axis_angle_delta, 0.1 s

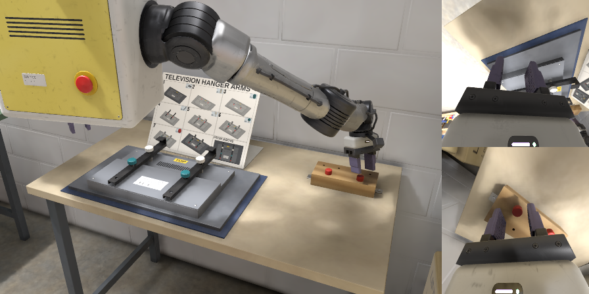R 445 -647 889, -24 -17 -95, -57 82 0, 43. L 400 300 959, 0 -1 -100, 71 -70 0, 42. Base. Camera -749 -486 1531, 87 22 -45, 24 -97 -1

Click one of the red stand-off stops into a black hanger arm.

right position: 0.0 0.0 -0.4; rotation: -0.88 -0.46 -0.14 0.1
left position: 0.0 0.0 0.0
base: 0.0 0.0 0.0
